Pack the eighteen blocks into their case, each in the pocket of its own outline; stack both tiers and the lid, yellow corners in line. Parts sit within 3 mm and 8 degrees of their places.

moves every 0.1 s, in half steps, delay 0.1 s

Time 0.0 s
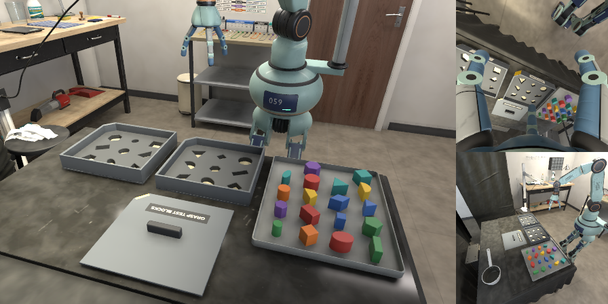C530 R486560507501600500595499469142t500418647i571541647m429541647e548454551

hold
B504500500
B514499500
B528498500
B542497500
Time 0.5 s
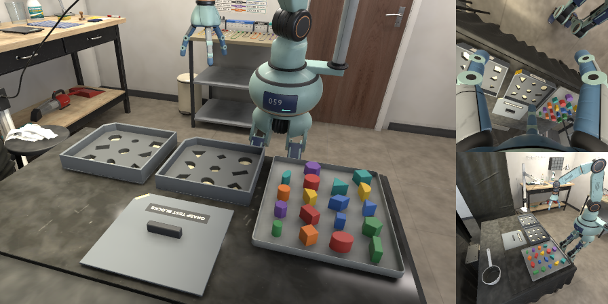C530 R485559505500600500595499469142t500418647i571541647m429541647e547454549

B552497501
B558497501
B559496501
B558496500
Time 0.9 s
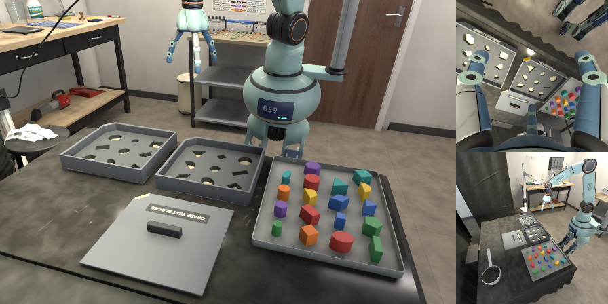C530 R475560478501600500595499470142t500418647i571541647m429541647e537454522

B553497500
B545497500
B534498501
B521499501
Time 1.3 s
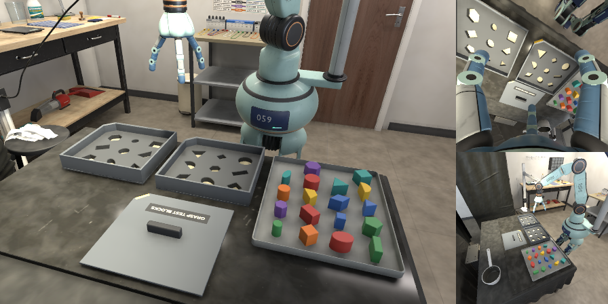C530 R468560460501600501595499470142t500418647i571541647m429541647e530454506

hold
hold
R503498505t500501500i499500500m501500500 B500500500
R511500497t500512500i490494500m510494500
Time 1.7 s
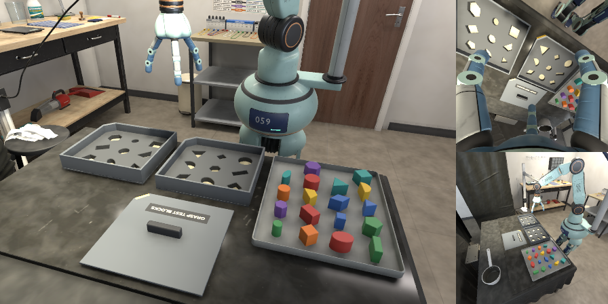C530 R467560458501600500595499470142t500418647i571541647m429541647e529454501

R527502484
R553500478t500510499i491495499m509495499
R574500476t500507499i491495499m509495499
R588504469t500506500i490495500m510495500
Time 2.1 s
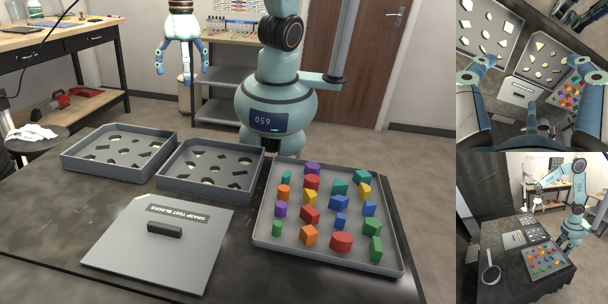C530 R478560453500600500595500470119t500432646i558534647m442534647e534452503

R591512466t500506500i490494500m510494500
R591526468t500506500i489494500m511494500
R588540469t500507500i490494500m510494500
R585550468t500508500i490494500m510494500
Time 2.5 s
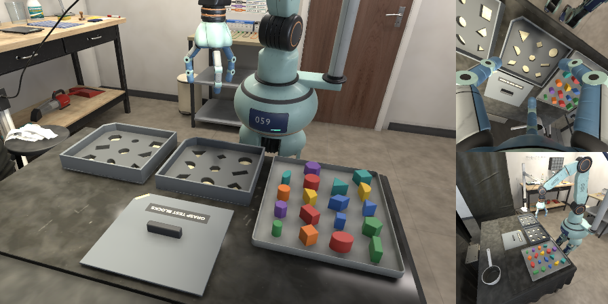C530 R496564447500600501595500470097t500439646i547527647m453527647e538451504

R582554469t500508500i490494500m510494500
R582558469t500509500i490494500m510494500
R580558469t500509500i490494500m510494500
R580556469t500511500i491495500m509494500
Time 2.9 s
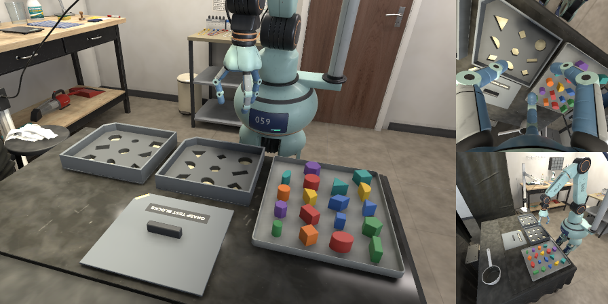C530 R514576440500600501595501470072t500449646i535520647m465521647e538453499

R582556469t500512500i496497500m504497500
R582558469t500512500i496498500m504498500
R582558469t500502500i498499500
R584558470t500505499i489494497m511494497
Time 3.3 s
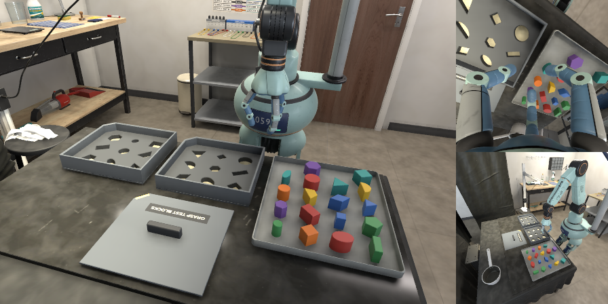C530 R532588433500600501595501470053t500463647i529517647m471516647e540457488

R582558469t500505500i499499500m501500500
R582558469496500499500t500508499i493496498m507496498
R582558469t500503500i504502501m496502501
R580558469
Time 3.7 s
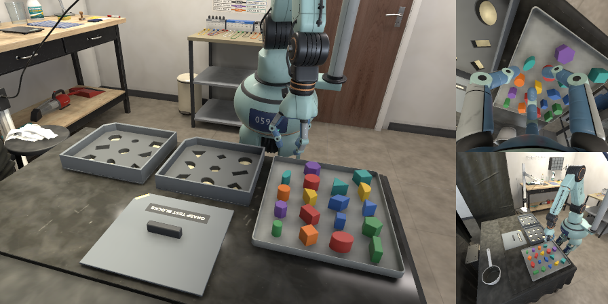C530 R552603426499600500595501470039t500469646i523513645m477513645e547466472

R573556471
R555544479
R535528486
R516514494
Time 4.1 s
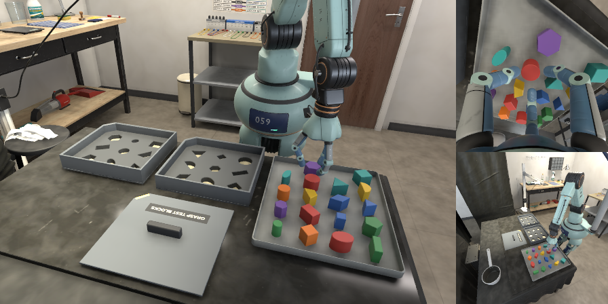C530 R564612421499600500595501470046t500469646i527515646m473515646e554473463

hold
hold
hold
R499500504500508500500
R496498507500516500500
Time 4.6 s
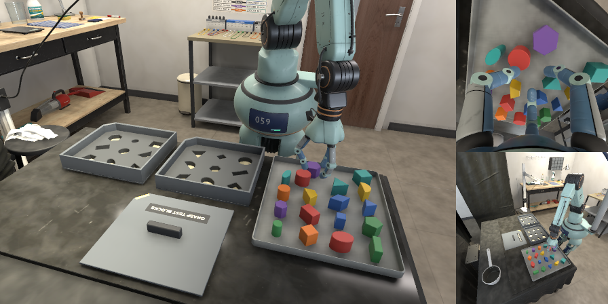C530 R565613421500600500595500469046t500469646i527515646m473515646e554474462

R492498508500530500500
R485500509500542500500
R481500512500550498500
R479500511500554498500
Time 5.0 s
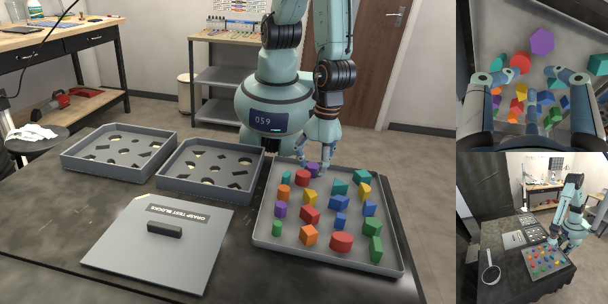C530 R563612423499600500587500450046t500469646i527515646m473515646e553473463

R481504510500552500500
R483508510500546500500
R488512507500534500500
R491512504500522500500
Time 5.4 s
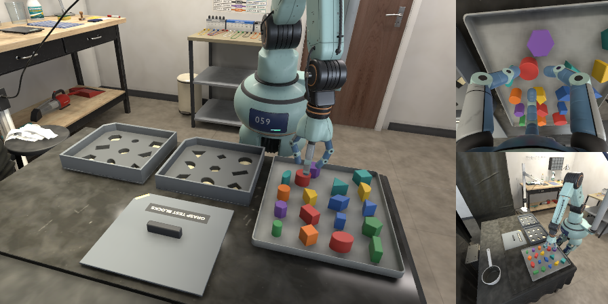C530 R558614425500600500558500419046t500469646i527515646m473515646e550473463

R496506501500510500500
hold
hold
R500504500
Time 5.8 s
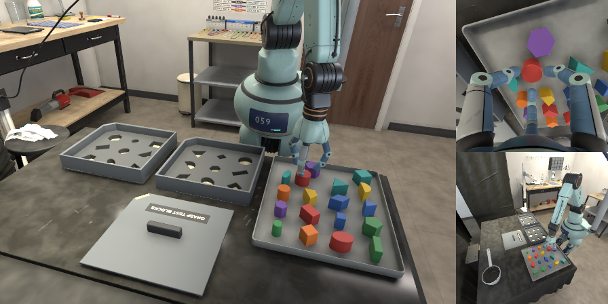C530 R558615426500600500553500415046t500469646i527515646m473515646e550473462

R498510500
R498518500
R500522500
R500522500
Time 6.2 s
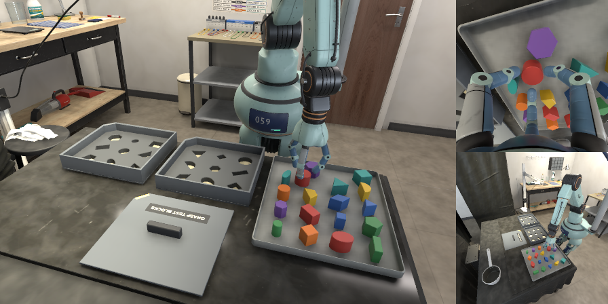C530 R557618426500600500553500415046t500469646i527515646m473515646e550476460

R500518500
R500510500
hold
hold
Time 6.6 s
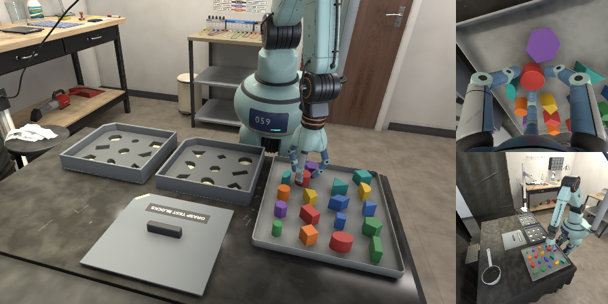C530 R557621426500600500553500415046t500469646i527515646m473515646e550477458

Rt500504500i496498500m504498500
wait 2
Rt500504500i496498500m501500500
Ri501500500m499500500
Rt500501500i497498499m503498499
Rt500504498i492495497m509495497
Rt500508497i487493495m514492495
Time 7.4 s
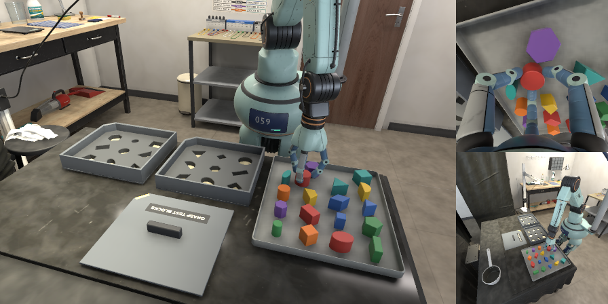C530 R557621426500600500553500415038t500473646i524514646m476514646e550477458

R500498500i487493495
R500488502m512494495
R501474502
R499452504500498500500
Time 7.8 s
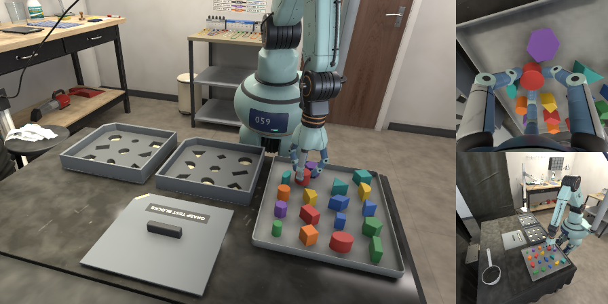C530 R557618426500600500553500415037t500474646i523513646m477513646e550475460

R490438508500496500500
R471442517500490500500
R452460527500480500500
R431478536500472500500
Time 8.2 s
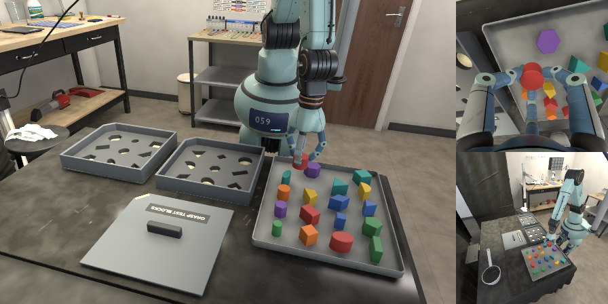C530 R553607428500600499558499418037t500474646i523513646m477513646e548468468

R416492545502466500500
R411498548501464502500
R411500549500464502500
R413504548500466502500
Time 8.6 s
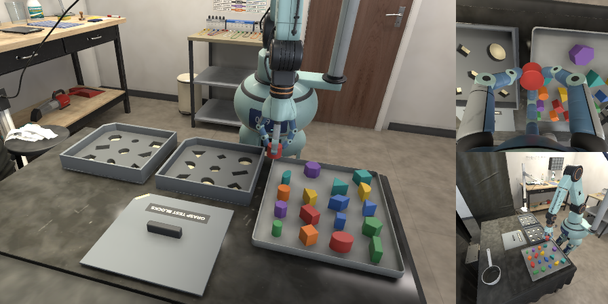C530 R535605438501600499577499436037t500474646i523513646m477513646e540464475

R418512545501468502500
R435526535501474502500
R455540524502482500500
R477538511
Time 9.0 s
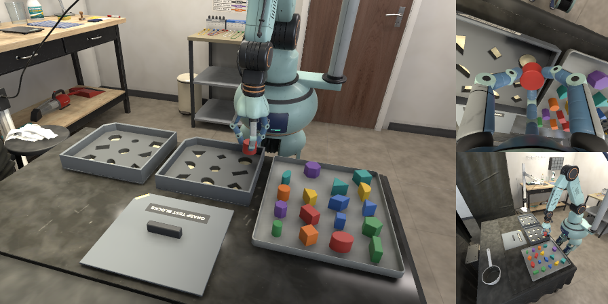C530 R519610448501600500589499455037t500474646i523513646m477513646e530466475

R493528504500498502500
R500514502
hold
hold
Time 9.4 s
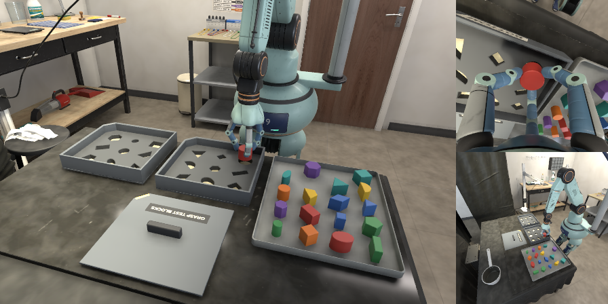C530 R518614448500600499590499456037t500474646i523513646m477513646e528468472

hold
R500504498502500500500
R503508495504500499500
R503510495504500499500
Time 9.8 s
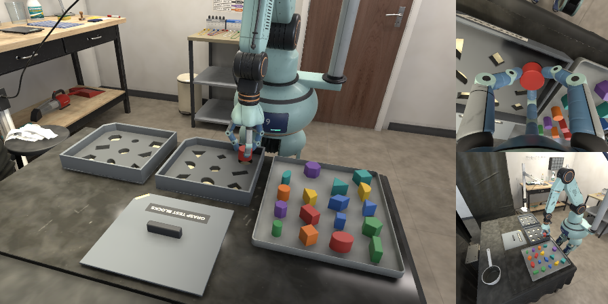C530 R518615448501600501590500456037t500474646i523513646m477513646e528469471

R501510496
R500508498
R502508500
R502510500
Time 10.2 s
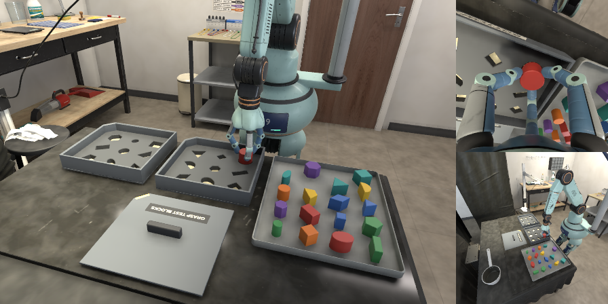C530 R518617447501600502590500456037t500474646i523513646m477513646e527471469

R500510500
R500510500
R500510502
R500510500
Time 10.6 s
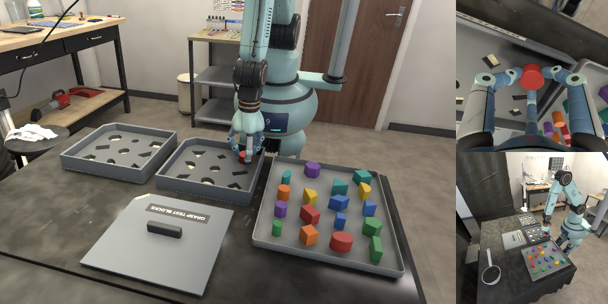C530 R518619447501600502590500456037t500473646i523513646m477513646e527472468

hold
hold
Ri489494496m511495496
R501500502t500504498i495497498m505498498
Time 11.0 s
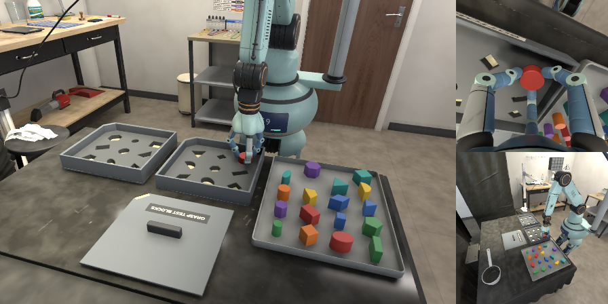C530 R518620447501600502590500456037t500474646i523513646m477513646e527473466

Rt500499500i501500500m499500500
Rt500498500i502501500m498501500
R500496502t500496500i504502500m497502500
R500486502
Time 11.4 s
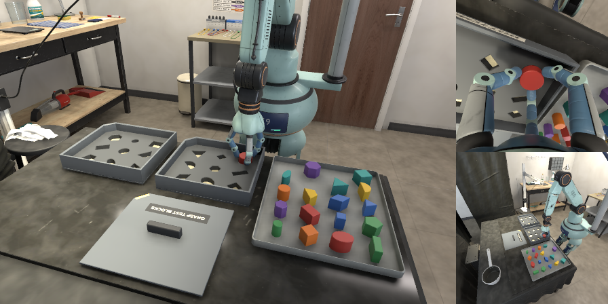C530 R518620447501600502590500456041t500472646i524514646m475513646e527473466

R500474500i502501500
R505462495i501501500m499501500
R511458488
R524472469500502500500t500499500i501501500m499501500
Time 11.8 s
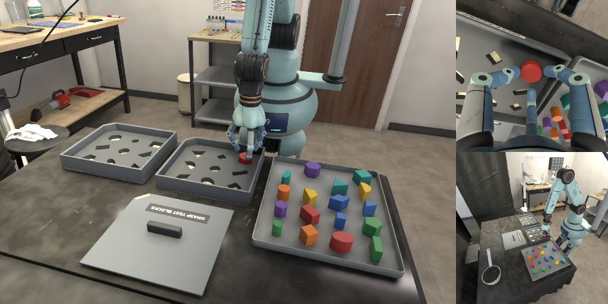C530 R519612446500600502590500456046t500469646i527515646m473515646e530468472

R540488448500504500500
R555496429500504500500
R564500421498504500500
R566500418498504500500
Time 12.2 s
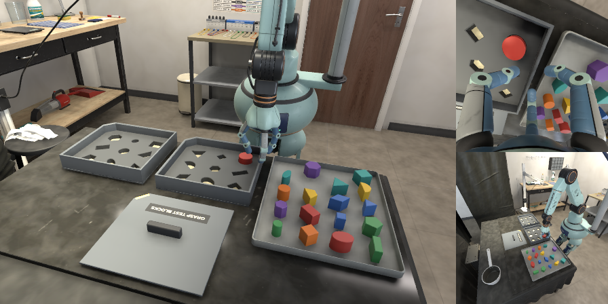C530 R529611434500600502589501454048t500468646i528516647m472516646e534468470

R569500416499504498500
R569500416499504498500
R567500416498504500500
R567500416498504500500
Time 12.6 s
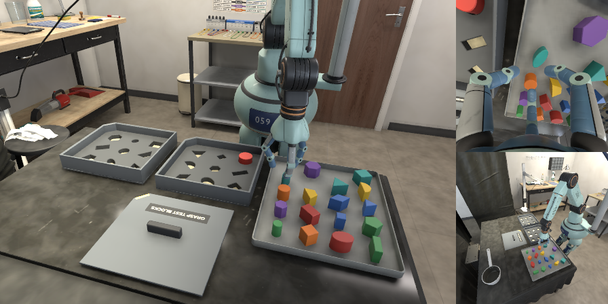C530 R544611416500600501587501451048t500468646i528516647m472516646e542473463

R566500418498506500500
R567500416
R567502416498504500500
R565508422498504500500
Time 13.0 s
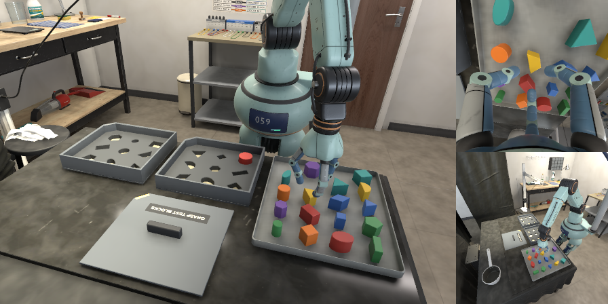C530 R558611397500600501585501448048t500468646i528516647m472516646e550481455

R557514430498504500500
R543518447
R525518467499502498500
R510510486
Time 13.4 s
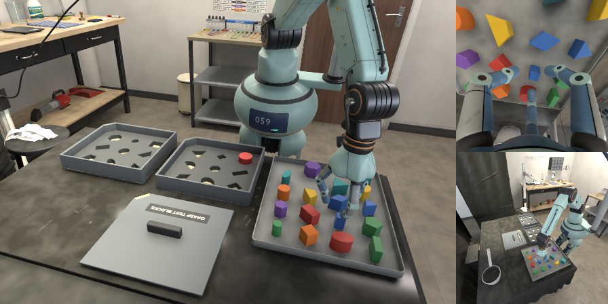C530 R569614384499600501584501446048t500468646i528516647m472516646e557492447

R503504497
hold
R500500500
Rt500504500i496498500m504498500
R500504500
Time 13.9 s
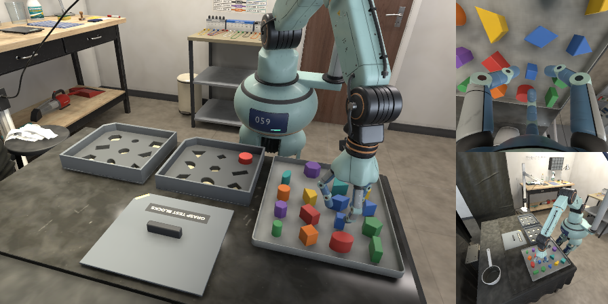C530 R570615383500600500584500445048t500468646i528516647m472516646e557494446

R502510500i496498500m504498500
R502518499t500504500i496498500m504498500
R502522499i496498500m504498500
R500522500t500504500i497498500
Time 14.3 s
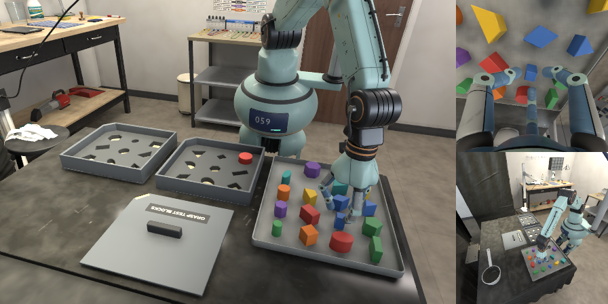C530 R571618383500600500584500445037t500473646i523513647m477513646e558496445

R500518500t500501500i497498499m503499499
Rt500505498i493496497m507496497
R500502500t500501500i498499500m502499500
Rt500504499i495497498m505497498
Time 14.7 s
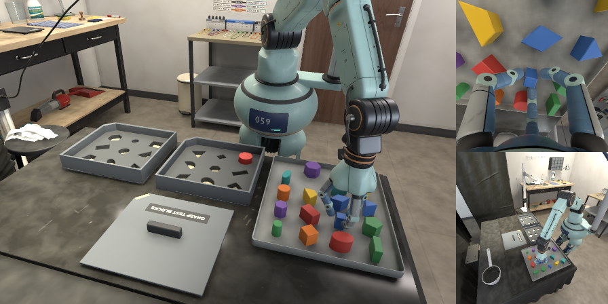C530 R571621383500600500584500445029t500476646i519511646m481511645e558498444

Rt500497502i503502502m497502502
Rt500503501i498499501m501499501
hold
Rt500505500i497498500m503498500
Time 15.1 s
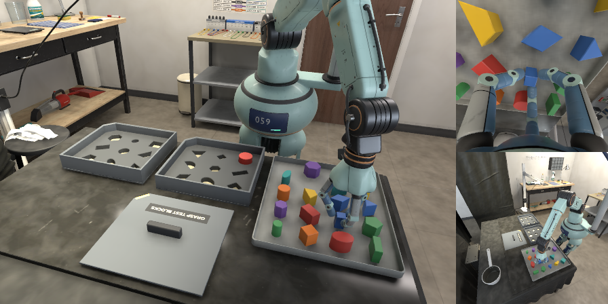C530 R571621383500600500584500445026t500478647i517510646m482510646e558498444

Rt500501500i499499500m504498500
Rt500502499i498499499m501499499
Rt500505498i493496497m505497497
Rt500508497i491494496m508496496
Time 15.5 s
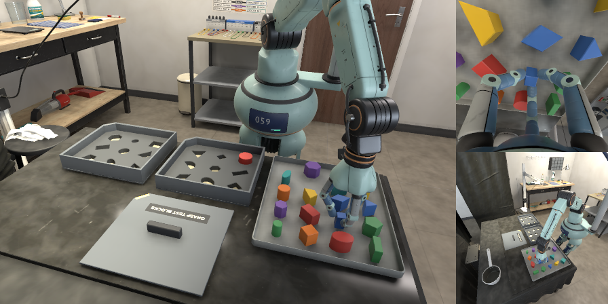C530 R571621383500600500584500445023t500480647i517510647m484509646e558498444

Rt500507497
R500498500m507496497
R500486502i492495496
R496472507500502500500
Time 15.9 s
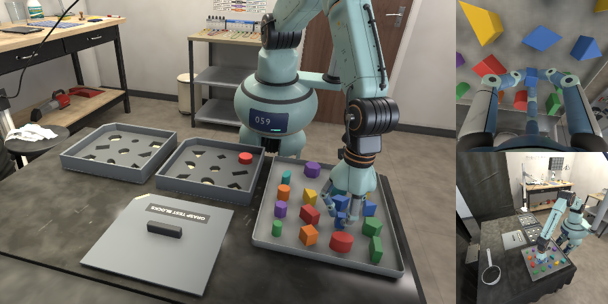C530 R571620383500600500584500445021t500481646i516509646m485509646e558497444

R480452522500506500500
R461436538500512500500
R444440556500518500500i491494495
R433458568500520500500t500508497i490493495m508495496
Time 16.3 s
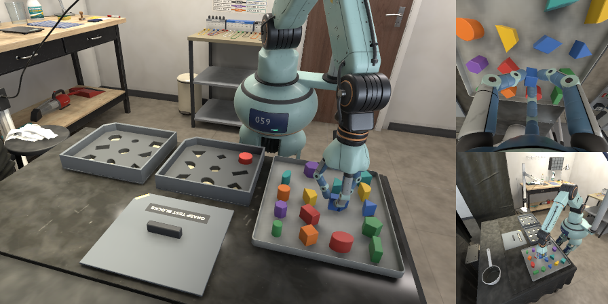C530 R563608391500600499579499438021t500481646i515509646m484509646e553484452

R425478574502522500500t500509496i489493494m510494495
R422492577502524500500
R423498575502524500500i489492494
R420500577502524500500t500508497i490493495m509495496
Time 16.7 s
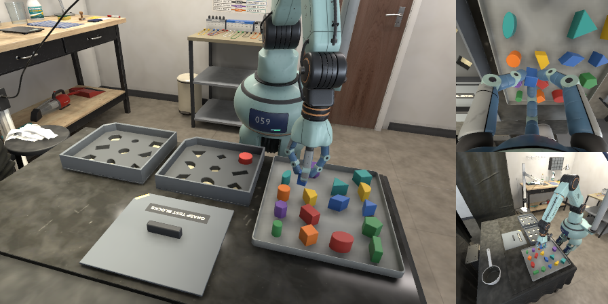C530 R549605405501600499568499427020t500481646i515509646m485509646e546476460

R420500579502524500500t500509496i489492494m510495495
R423500575502524500500t500508497i490493495m509495496
R422500577501524502500t500509496i489492494m510495495
R423500575500524502500
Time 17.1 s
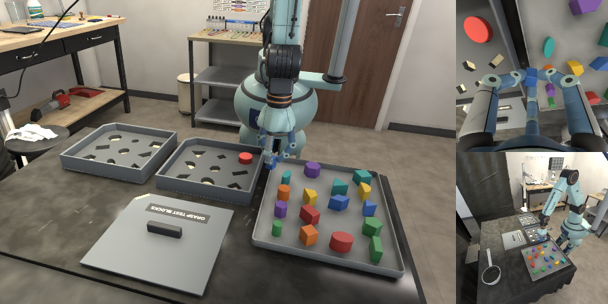C530 R531605422501600499554499416020t500481646i515509646m485509646e538469468

R422500577500524500500
R422502577502524500500
R423504575502524500500t500508496i490493494m508495496
R425512574501522502500t500509496i488493494m509494495
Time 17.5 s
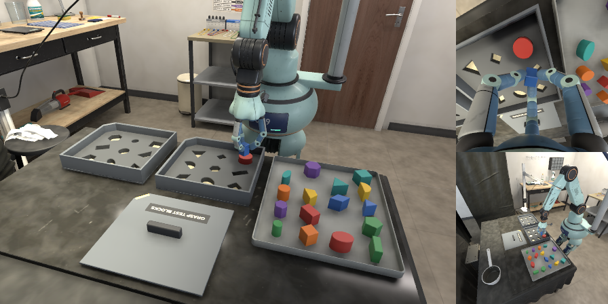C530 R512605441501600499535499406020t500481646i515509646m485509645e529465477

R434528564501518502500
R450544549502516500500
R473542526i489492494
R489530512501504502500
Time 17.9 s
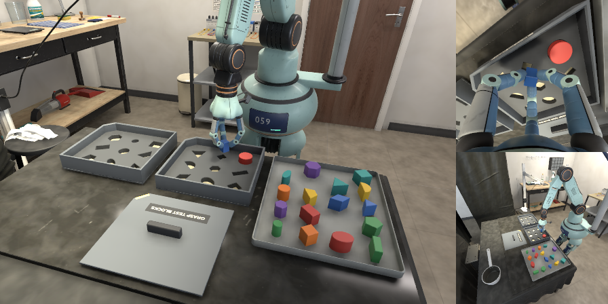C530 R501613452501600499524499403020t500481646i515509646m485508645e520468476

R497514503t500508497i491493495m508496497
Rt500506497i493494496m506497497
hold
R500500500m506497497
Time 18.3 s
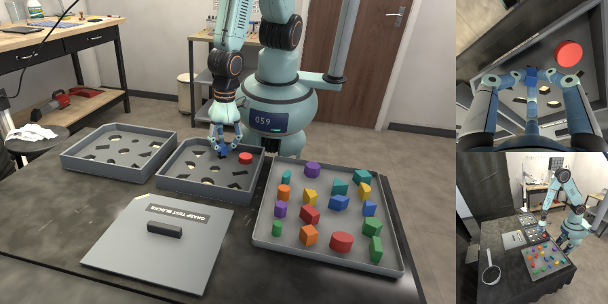C530 R501615452500600500523500403021t500481646i516509646m485509646e519469475

R500502500
R498506500500504498500
R497508497500510498500
R499510498
